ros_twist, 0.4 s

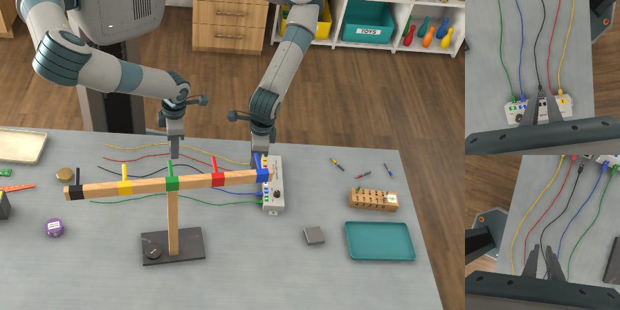R 484 -54 873, 0 0 -100, 90 -43 0, 18. L 651 130 860, 0 0 -100, -81 58 0, 18. Camera 1377 -566 2022, -51 43 -75, 57 82 8

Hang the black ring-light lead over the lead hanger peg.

right_twist: {linear: {x: -0.005, y: 0.017, z: -0.086}, angular: {x: 0.00, y: 0.00, z: 0.05}}
right_gripper: {position: 0.018}
left_twist: {linear: {x: 0.001, y: 0.074, z: 0.052}, angular: {x: 0.00, y: 0.00, z: 0.00}}
left_gripper: {position: 0.018}
